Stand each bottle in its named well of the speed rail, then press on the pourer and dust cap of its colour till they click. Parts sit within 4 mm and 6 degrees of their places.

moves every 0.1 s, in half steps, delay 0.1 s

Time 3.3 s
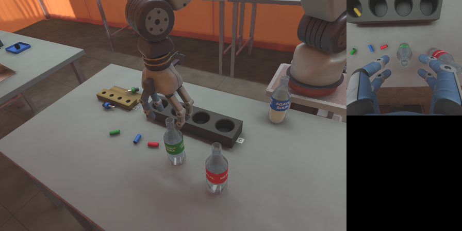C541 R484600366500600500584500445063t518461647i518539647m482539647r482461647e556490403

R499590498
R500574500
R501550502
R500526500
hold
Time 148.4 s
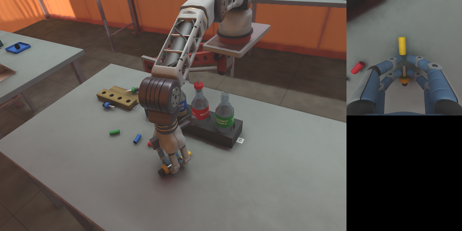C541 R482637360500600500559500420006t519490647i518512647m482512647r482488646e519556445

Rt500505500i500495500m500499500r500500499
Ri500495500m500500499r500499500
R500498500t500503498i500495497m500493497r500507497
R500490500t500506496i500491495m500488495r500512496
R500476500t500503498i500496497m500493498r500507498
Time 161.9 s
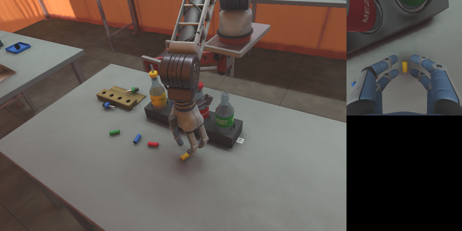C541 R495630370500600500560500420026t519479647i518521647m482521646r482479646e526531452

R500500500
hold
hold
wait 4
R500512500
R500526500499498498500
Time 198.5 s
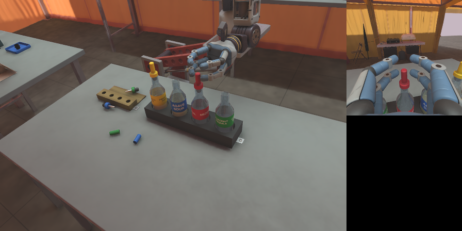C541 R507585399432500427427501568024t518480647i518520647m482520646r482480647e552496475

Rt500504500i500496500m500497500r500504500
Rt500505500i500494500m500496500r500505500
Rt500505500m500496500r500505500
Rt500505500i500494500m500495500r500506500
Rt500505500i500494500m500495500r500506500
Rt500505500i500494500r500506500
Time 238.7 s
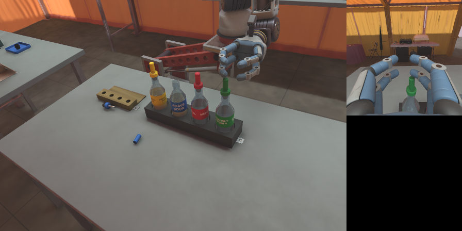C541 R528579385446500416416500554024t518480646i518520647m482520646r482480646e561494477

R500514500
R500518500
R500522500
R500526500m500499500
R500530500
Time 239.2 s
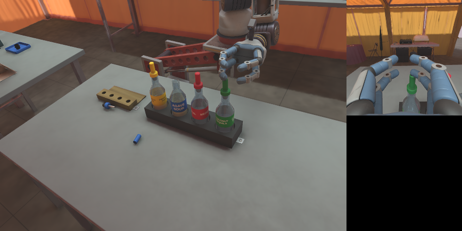C541 R528581385446498416416500554024t518480646i518520647m482522647r482480646e561496475

hold
Rm500498500
R499528503
Rm500497500
R498526501
R500514500
R500500500
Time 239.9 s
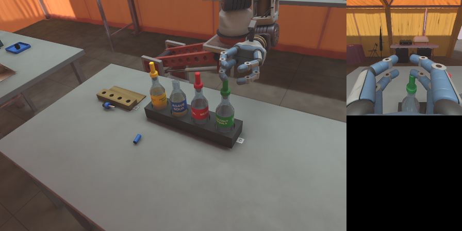C541 R528582385446497416416498555024t518480646i518520647m482521647r482480646e561497474

R500490500
R497482503m500497499
R490482508m500499499
R483490513m500501500
R482500513
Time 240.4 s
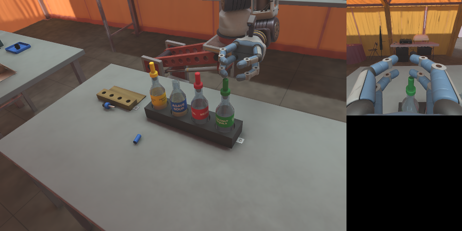C541 R527579386446500416416500554024t518480646i518520647m482518646r482480646e560493479

R485508510
R491518505
R498526501
R500528500
R500524500
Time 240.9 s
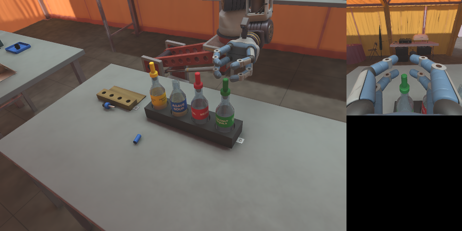C541 R524582388446500416416500554024t518480646i518520647m482520647r482480646e559495476

R500516500
hold
hold
Rt500501500i500498500m500498500r500501500
Rt500504500i500495500m500495500r500505500
hold
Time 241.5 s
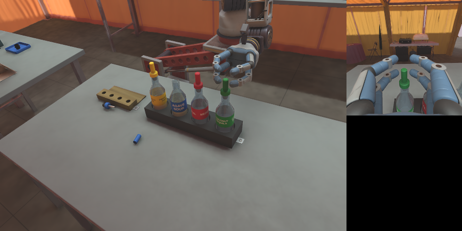C541 R524585388446500416416500554023t518480646i518519647m482519647r482480646e559497473

Rt500504500i500495500m500495500r500505500
Rt500504500i500495500m500495500r500505500
Rt500504500i500495500m500495500r500505500
Rt500504500i500495500m500499500r500501500
Rt500504500i500495500r500500499
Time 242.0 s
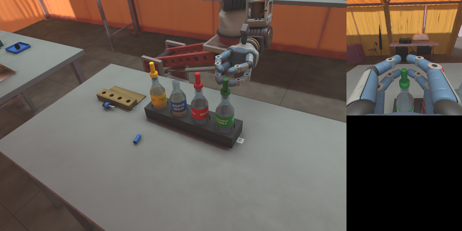C541 R524585388446500416416500554009t518487646i518512647m482514647r482485647e559497473

Rt500504500i500495500m500500499
Rt500504500i500495500
Rt500504500i500496500
Rt500504500i500497500r500500501
Rt500501499i500497498m500497499r500502499
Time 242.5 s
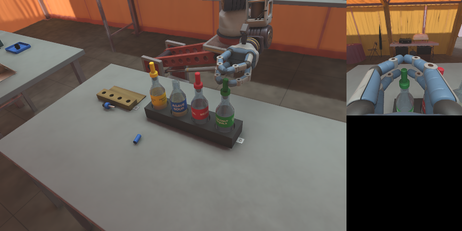C541 R524585388446500416416500554000t518492647i518506647m482514647r482484646e559497473

Rt500505498i500491496m500491497r500509497
Rt500502498i500494497m500494498r500505498
Rt500502499
hold
hold
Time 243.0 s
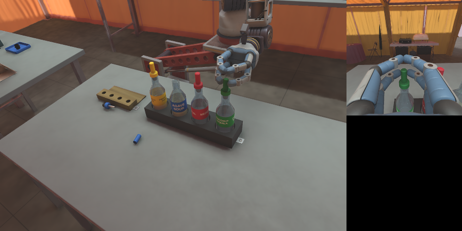C541 R524585388446500416416500554000t518492646i518505646m482513646r482485646e559497473

R500496500
R500492500
R500490500
R500490500
hold
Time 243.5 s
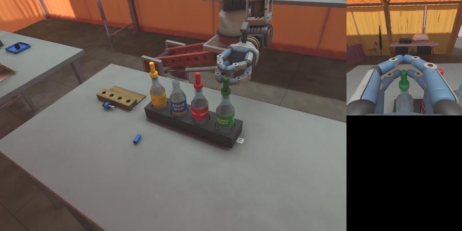C541 R524584388446500416416500554000t518492646i518505646m482512646r482485646e559497474

hold
hold
hold
hold
R500500500
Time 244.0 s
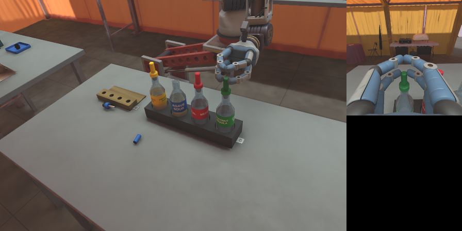C541 R524584388446500416416500554000t518492646i518505646m482512646r482485646e559496475

R500502500i500496498m500496499
Rt500498499i500501499m500499499r500501499
Rt500492500i500510500m500505500r500497500
Rt500487500i500516500m500509500r500494500
Rt500489501i500515501m500509501r500494501
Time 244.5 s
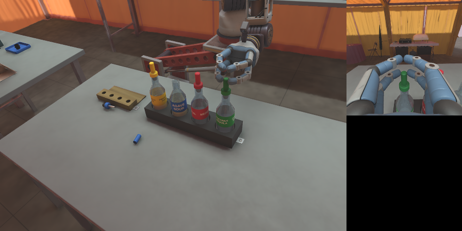C541 R524584388446500416416500554011t518485646i518512646m482516646r482483646e559496474

hold
Rm500502500r500498500
hold
hold
hold
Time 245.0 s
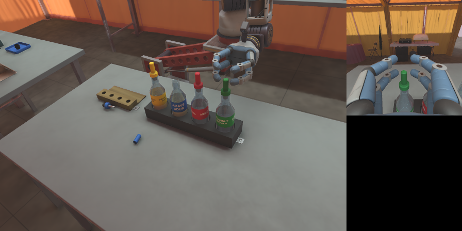C541 R524584388446500416416500554027t518479647i518521647m482521646r482479646e559496474

R500486500
R497470499
R487452500503500497500
R470446500506500493500t500498500i500502500m500502500r500498500
R446452503511502489500t500495500i500505500m500505500r500495500
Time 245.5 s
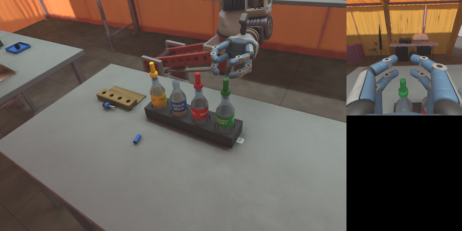C541 R523577388446502416416501554027t518479647i518522647m482521646r482479646e558492480

R422470503517502487500t500494500i500506500m500506500r500494500
R405486510522502485500
R394498514526502484500
R391508517526502484500
R392514519528502483500
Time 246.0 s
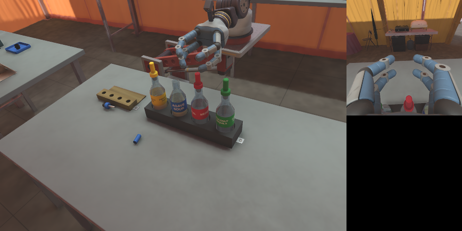C541 R499572390446523419417501556039t518473647i518528647m482527646r482473646e549484496

R395520522530502482500
R397524526530502482500
R397530528529504481500
R399534532528506479500
R404540534528508477500
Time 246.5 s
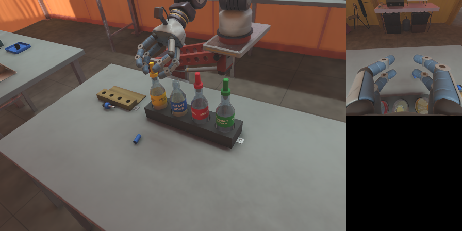C541 R471579397450552431419499558039t518473647i518528647m482527646r482473646e538483501

R408542534524508474500
R423540529519508476500
R438532528516506481500
R448530526515506484500
R438538529518506480500
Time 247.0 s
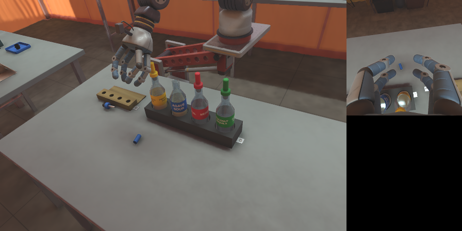C541 R451589405459573446422503563039t518473647i518528647m482527646r482473646e526488498

R428548536521504477500
R421556540525500476500
R422558542530496476500
R422562544532496477500
R425564545531496480500
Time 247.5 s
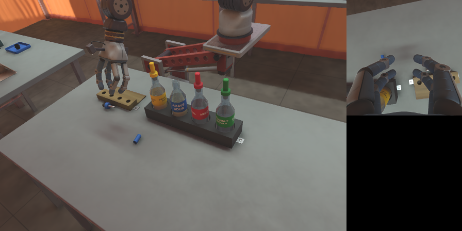C541 R430605417478592468424504564039t518472647i518528647m482527646r482473646e505502492

R428568546531496480500
R428570548531496480500
R435570548529496481500
R443564543526496484500
R458550535519498489500
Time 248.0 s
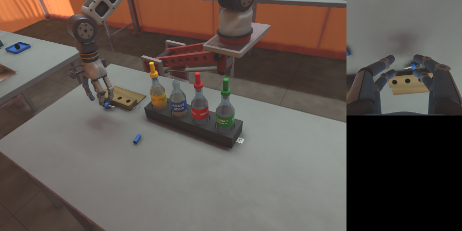C541 R414622429494599491422501562039t518472647i518528647m482527646r482473646e489521487

R471536526514500493500
R484518515
R495508504504500499500
hold
hold
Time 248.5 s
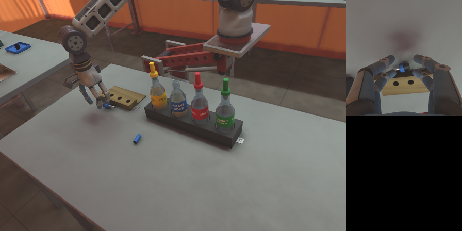C541 R408628434500600500422499562039t518472647i518528647m482527646r482473646e481534485

hold
R499500498
hold
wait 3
R500512500
R500526500
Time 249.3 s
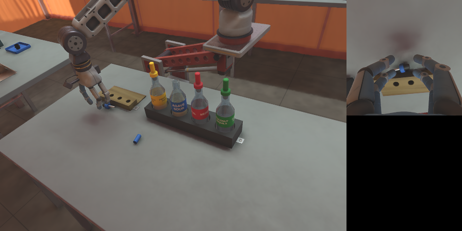C541 R408628434499600500422499562039t518472647i518528647m482527646r482473646e481534485

R501538502
R501538502498500501500
R500530500
R502516499
hold
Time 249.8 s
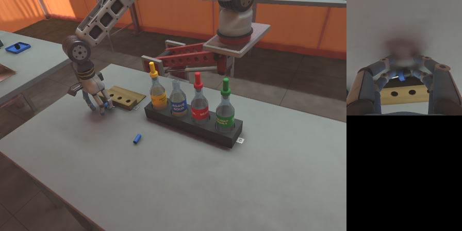C541 R408637434499600500422500562039t518472647i518528647m482527646r482473646e480538484

R500500500
hold
Rt500504500i500496500m500497500r500503500
Rt500507500i500493500m500493500r500507500
Rt500510500i500490500m500490500r500510500
Rt500505500i500490500m500490500r500510500
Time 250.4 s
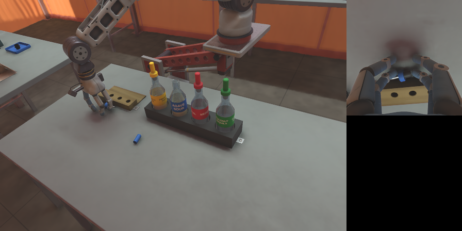C541 R408637434499600500422500562030t518477647i518523647m482524646r482476646e480538484

Rt500505500i500495500m500501500r500499500
Rt500501499i500499499m500497499r500503499
R500502500t500505498i500495498m500491497r500509497
Rt500508497i500488495m500484495r500516495
Rt500512495i500482492m500478491r500522491
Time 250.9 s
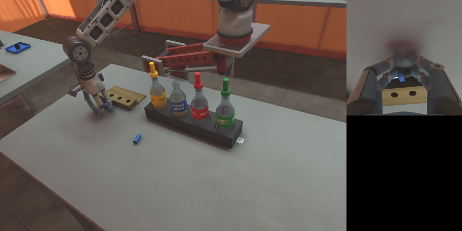C541 R408637434499600500422500562010t518486645i518513645m482521647r482479647e480538484

Ri500486494
Rt500505498i500493497m500479492r500521492
Rt500501500i500499500m500483494r500517494
Rt500494503i500509504m500494499r500507499
Rt500493503i500510504m500495499r500505499
Rt500497501i500505502m500491497r500509497
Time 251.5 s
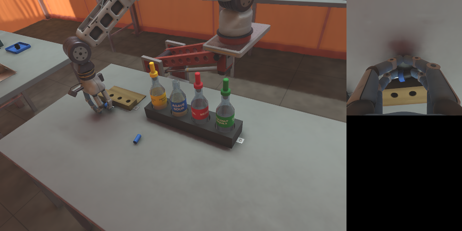C541 R408637434499600500422500562000t518491644i518506642m482521647r482479647e480538484

Rt500505498i500494497m500483494r500517494
Rt500510496i500487494m500478492r500522492
Rm500479492
Rt500504498i500494497r500521492
Rt500497501i500503502m500488496r500512496
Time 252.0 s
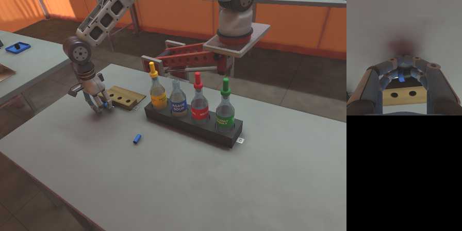C541 R408637434499600500422500562000t518492643i518505641m482520647r482479647e480538484

Rt500493503i500509504m500495499r500505499
Rt500493502
Rt500500499i500500499m500487496r500513496
Rt500508496i500489495m500480492r500520492
Rt500509496i500487494m500478491r500522491
Rt500506498i500491497m500479492
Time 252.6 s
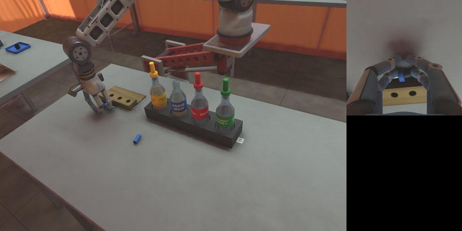C541 R408637434499600500422500562003t518489643i518508643m482521647r482479647e480538484

Rt500501500i500499500m500483494r500517494
Rt500494502i500509503m500494498r500506498
Rt500493503i500510504m500495499r500505499
Rt500496502i500505502m500491498r500509498
Rt500505498i500494497m500483494r500517494
Rt500510496i500487494m500478492r500522492
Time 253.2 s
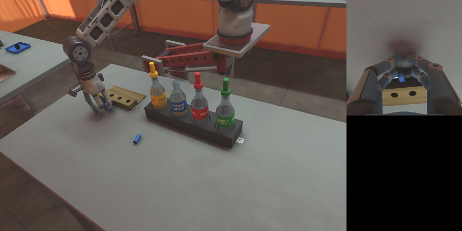C541 R408637434499600500422500562010t518486645i518512645m482521647r482479647e480538484

hold
Rt500504498m500479492r500521492
Rt500497501i500504502m500488496r500512496
Rt500493503i500509504m500495499r500505499
hold
Rt500501500i500500499m500487496r500513496
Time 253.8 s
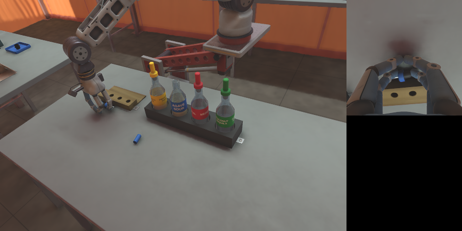C541 R408637434499600500422500562002t518490644i518508643m482521647r482479647e480538484

Rt500508496i500489495m500480492r500520492
Rt500509496i500487494m500479491r500522491
Ri500491497m500479492
Rt500501500i500499500m500483494r500517494
Rt500494502i500509503m500494498r500506498
Rt500493503i500509504m500495499r500505499
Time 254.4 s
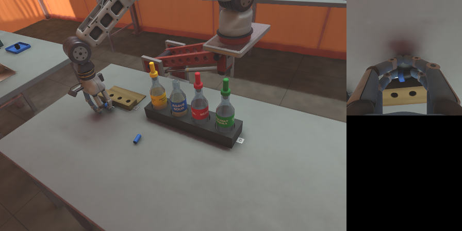C541 R408637434499600500422500562000t518492643i518505642m482520646r482479647e480538484

Rt500496502i500505502m500492498r500509498
Rt500505498i500494497m500484494r500517494
Rt500510496i500487494m500479492r500522492
hold
Rt500504498i500494497m500479492
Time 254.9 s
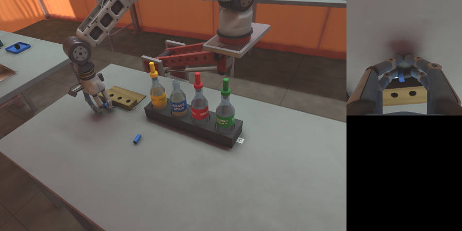C541 R408637434499600500422500562000t518492643i518506642m482521646r482480647e480538484

Rt500497501i500504502m500488496r500511496
R500496500t500493503i500510504m500494499r500505499
R500490500
R500486500t500500499i500499500m500487496r500513496
R500484500t500508496i500488495m500480492r500520492
R500488500t500509496i500486494m500479492r500522492
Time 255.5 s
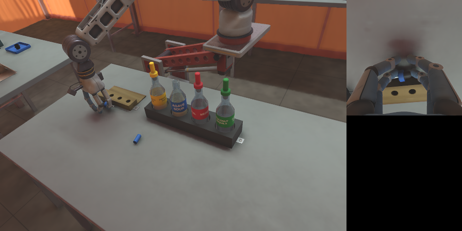C541 R408636434499600500422500562010t518487645i518512645m482521647r482479647e480537484

Ri500491496m500479492r500521492
Rt500501500i500499499m500483494r500517494
Rt500494502i500509503m500494498r500506498
Rt500493503m500495499r500505499
R500500494t500496502i500505502m500491498r500509498
R500500483t500505498i500494497m500484494r500517494
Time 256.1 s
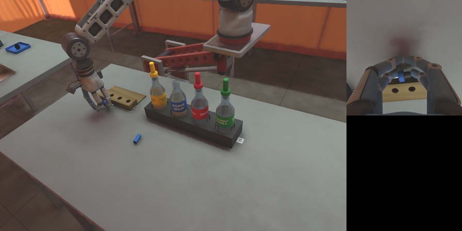C541 R408634434499600500422500562006t518488644i518510644m482521647r482479647e480536484

R498500467t500510496i500487495m500478492r500522492
R496500450t500508496
R498502443t500504498i500494497m500479492r500521492
R497504441t500497501i500504501m500488496r500512496
R497504452t500493503i500510504m500495499r500505499
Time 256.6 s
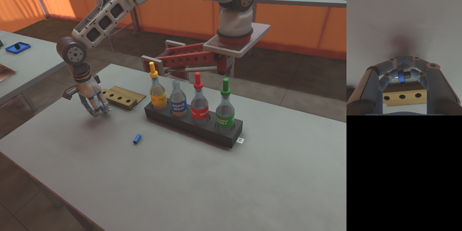C541 R408634424499600500422500562000t518492643i518504642m482520646r482480647e480544479

R499508468
R500508483t500501500i500499500m500487496r500513496
R500512494t500508496i500488495m500480492r500520492
R499510498t500509496i500487494m500479492r500522492
R500510500m500479492r500521492
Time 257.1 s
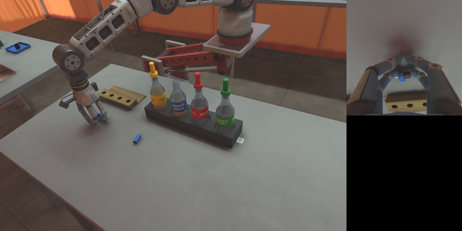C541 R408636416499600500422499562002t518490644i518508643m482520647r482479647e479554475

Rt500502499i500497498m500482493r500518493
Rt500493502i500507502m500492497r500508497
Rt500484503i500519504m500503499r500497499
Rt500481504i500522505m500507500r500493500
Rm500508500r500492500
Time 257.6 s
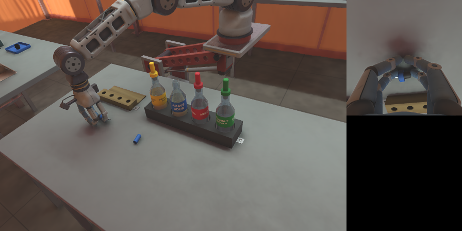C541 R408637416499600500422500562009t518486644i518510643m482521646r482479646e479554475

Rt500494501
Rm500502500r500498500
hold
hold
hold
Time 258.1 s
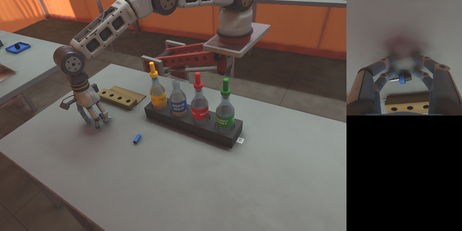C541 R408637416499600500422500562039t518473647i518527647m482528646r482472646e479554475

hold
hold
hold
hold
hold
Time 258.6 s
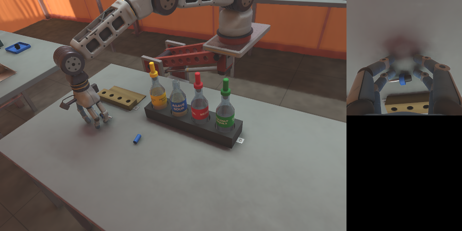C541 R408637416499600500422500562039t518473647i518527647m482528646r482472646e479554475

R500492500500498500500
R500482500500496500500
R503474501500490500500
R505474502500482500500t500502500i500498500m500499500r500502500
R507480502500472500500t500505500i500495500m500496500r500505500
R509490501502468499500t500505500i500495500
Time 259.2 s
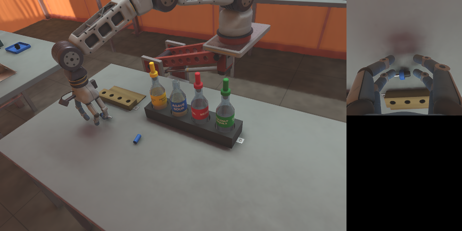C541 R408633416499600499417499556038t518473647i518527647m482528646r482472646e480551475

R511496500502464499500t500505500i500495500m500496500r500505500
R511498502500464500500t500504500i500496500m500496500r500505500
R510498503500464500500i500497500m500496500
R510496503500464500500t500501500i500499500m500499500r500501500
R511496500500464500500t500505498i500493498m500495498r500506498
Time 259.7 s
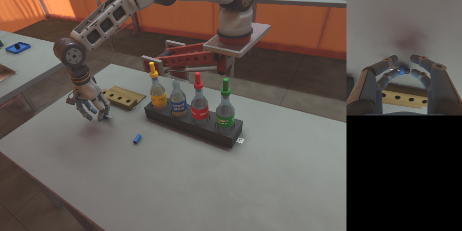C541 R411631417499600500403499523024t518480647i518520647m482522646r482480646e482546476

R511496500500464500500t500501500i500499500m500498500r500501500
R511500502500464500500
R510496503500464500500t500498501
R510498503500464500500m500500501
R509498501500462500500
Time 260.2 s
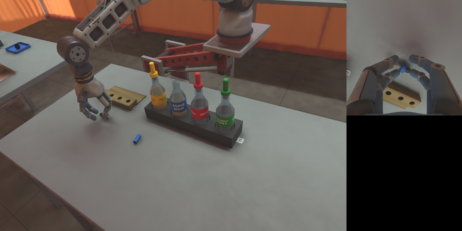C541 R414630417499600500400499493021t518482647i518518646m482520646r482481646e483542476

R511498500502462499500
R511496500502464499500
R511498502500464500500
R510496503500464500500
R511498500500464500500
